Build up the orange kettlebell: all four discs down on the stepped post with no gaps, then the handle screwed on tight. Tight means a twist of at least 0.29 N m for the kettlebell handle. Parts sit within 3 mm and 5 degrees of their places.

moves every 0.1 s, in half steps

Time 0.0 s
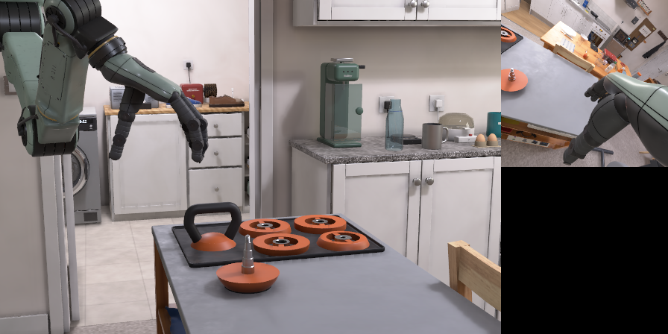C511 R459547528500600500600500498115t519487648i527625649m505626650r484626645e399545582

hold
Rm500498500
Ri497500500m500477498r500488501
Ri495500500m501448482r500451492
Ri493500499m502435455r502430465
Rm502453449r503440438
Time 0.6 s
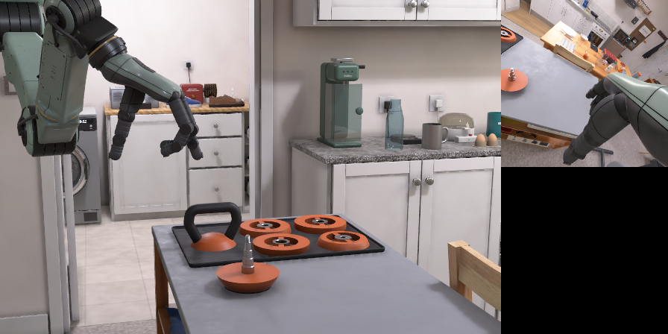C511 R459547528500600500600500498087t519487648i521622649m506563619r484563625e399545582

Rm502479464r504471444
Rm501495486r501494469
Rm500498492
Ri500501500m500500494r500500498
R503502507t500503501i500497500
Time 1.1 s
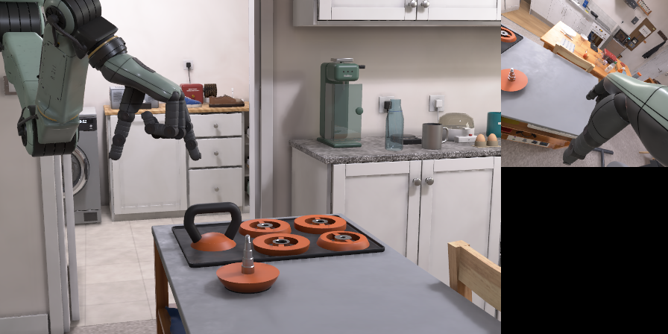C511 R459547528500600500600500498080t520487647i520621650m508552590r487548580e399545582

R507506518t500507501i500494500
R517516538t500510501i500491500
R527526559t500511500i500490500
R535532577500498500500t500510500i500490500
R538536585500496500500t500510500i500489500
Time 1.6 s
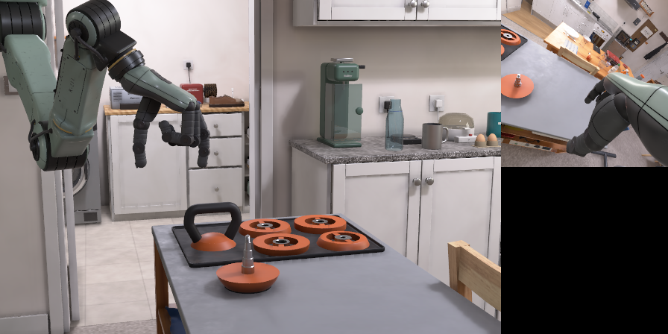C511 R465554543500600500600500499058t520502649i520606650m508553590r487548580e402554590

R539538590500494500500t500511500i500489500
R539538590502494500500t500512500i500489500
R541538590502494500500t500511500i500489500
R540540592502494500500t500510500i500490500
R539540590500494498500t500510500i500495500
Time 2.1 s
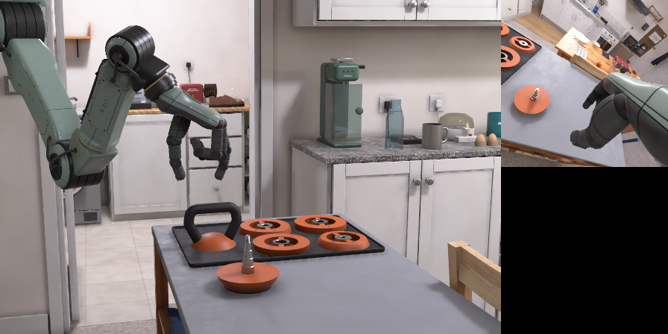C511 R476565568500600500600500504033t520518649i520589650m508552590r487548580e406567606

R539540590500494498500t500499500
R539540590502494500500t500508499i500489498m500500498r500500498
R539540590502494500500t499500500i499498500m501500500r500500499
R541540590500494498500t500504500m500500501
R541540590500494498500t500506500i500497500m500500501
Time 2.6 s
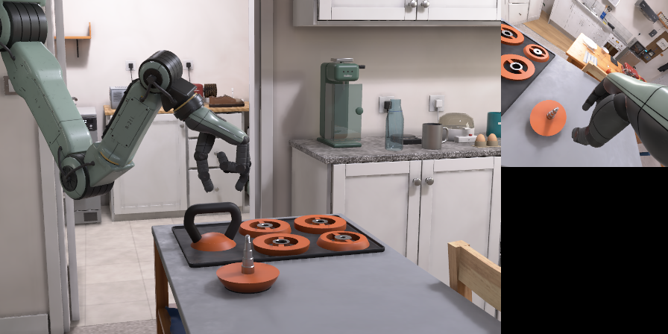C511 R486576593501600500600499510027t519523649i519586650m508552590r487548579e407576622

R539540590t500502500i500502500r500500501
R539540588500496500500
R539540588500494500500
R539542590500494498500
R539542590502494498500
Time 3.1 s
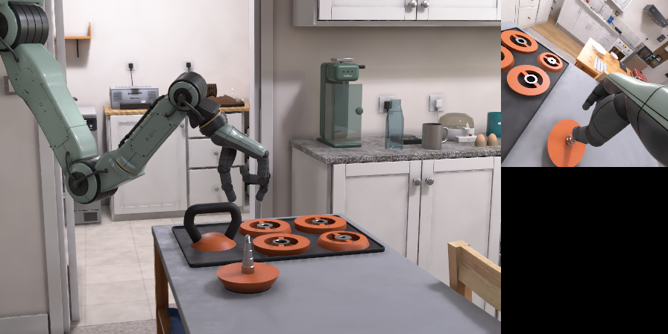C511 R497587618501600500599499515025t519525649i520587650m508552589r487548580e406582637

R537542589500494498500
R539542588500494498500
R539544588500494498500
R539544588500494498500
R538544585500496498500
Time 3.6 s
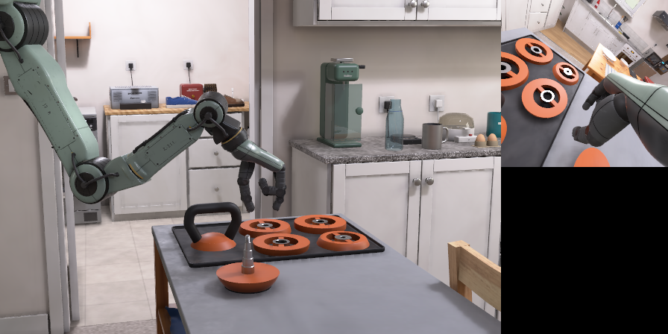C511 R507599642501600500598499520026t519525649i520587650m508552589r487548580e406585649

R538544585500496498500
R537548587500496498500
R534548581
R530548572
R524540552
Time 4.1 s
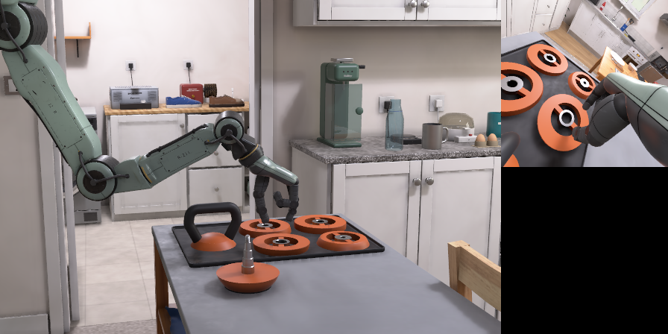C511 R516612664501600500597499522026t519525649i520587650m508552589r487548580e407585657

R512530529502498498500
R506516511
R502506502500500498500
hold
hold
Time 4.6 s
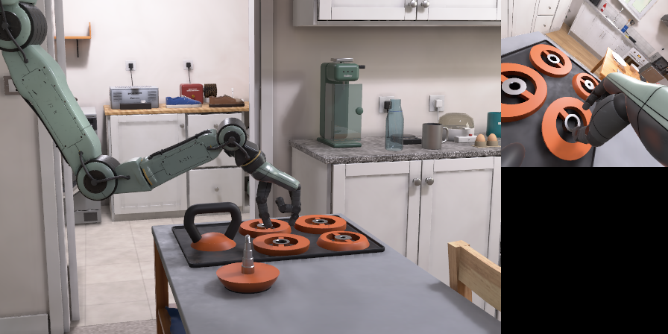C511 R517615667502600500597498523026t519525649i520587650m508552589r487548580e406585659

R500502500
R502510500
R502520498
R502536498500498500500
R502550500500496500500
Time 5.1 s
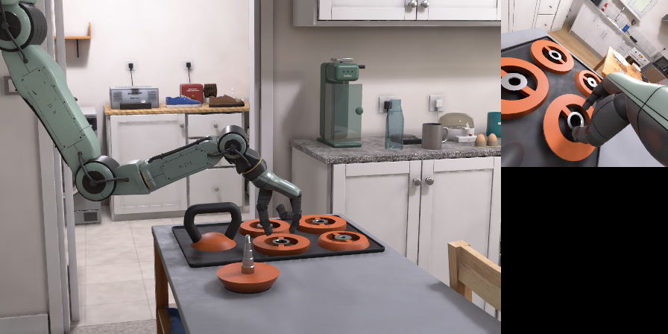C511 R518622667501600500597499524026t519525649i520587650m508552589r487548580e406586659

R500544500
R500532500
R500522500
R500518500
R500510500
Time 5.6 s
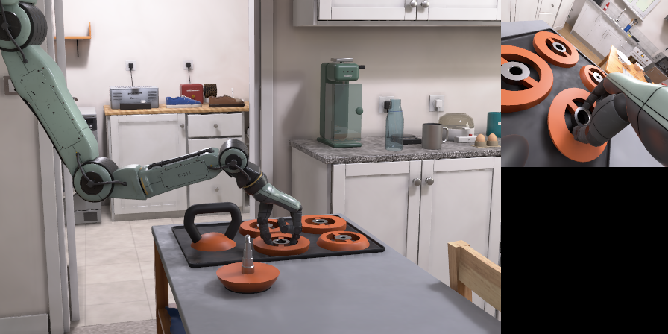C511 R518629667502600500597498524025t519525648i520587650m508552589r487548580e404586659

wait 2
Ri500497500
Ri500495500
hold
Rt500505499i500495499
Rt501518496i502483496m500500497r500500497
Rt503530492i505472491m500500496r500500496
Rt503533490i505468489
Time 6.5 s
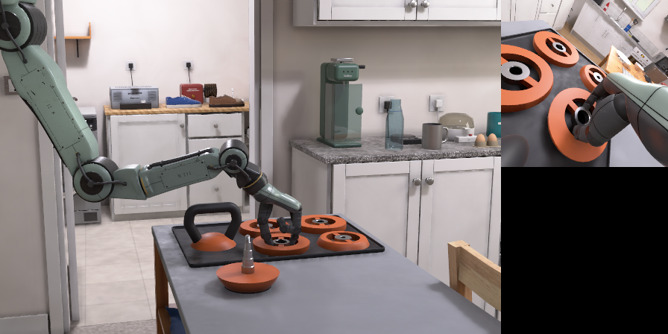C511 R518629667501600500597499524021t519528648i520584650m508552587r487548577e404586659

Rt503533490i505467489m500500496r500500496
Rm500500496
Rm500500496r500500497
Rm500500496r500501497
R498502500
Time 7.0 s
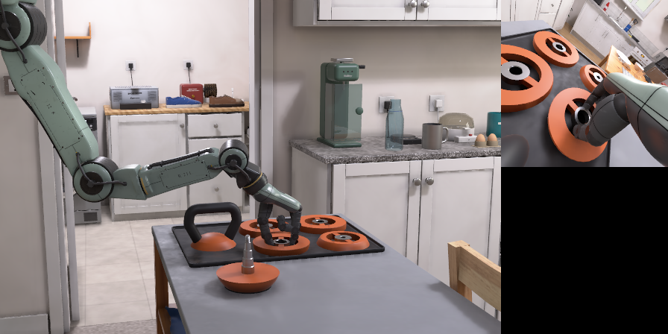C511 R518629667501600500597499524020t519529648i520583650m508552581r487549572e404586659

R498498500m500500496r500501497
R500494500
R500490500i506467489m500501497r500501497
R500488500
R500484500
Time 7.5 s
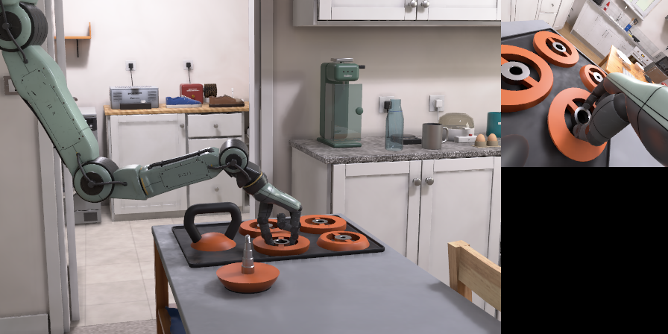C511 R518628667501600500597499524021t520529648i521584650m508553576r487550568e404586659

R500482500m500501499r500502499
R500480500
R500476500
R500472500
R498466500
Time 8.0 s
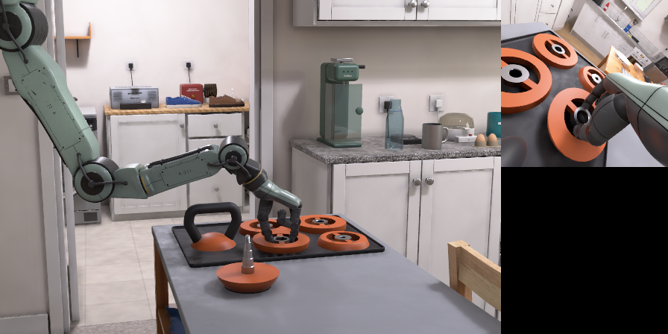C511 R518626667501600500597499524021t519529648i522583650m508554575r487552567e404586659

R497450495t505533489
R495440487
R491438474500502500500
R484440458500504500500
R478436440500506500500
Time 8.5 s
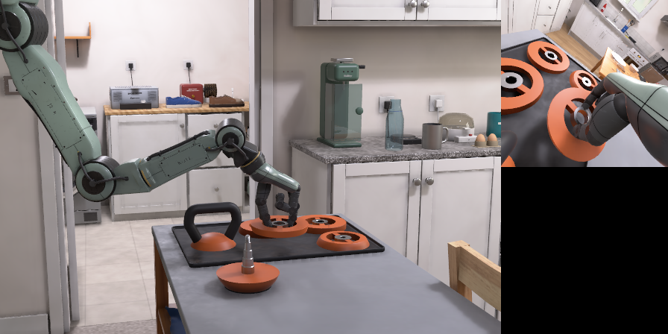C511 R516614661502600500597498523021t520529648i522583650m508554575r487552567e406585657

R472436427500508500500
R468438416500510500500
R467442412500510502500
R466448409500510502500
R466452407500510500500
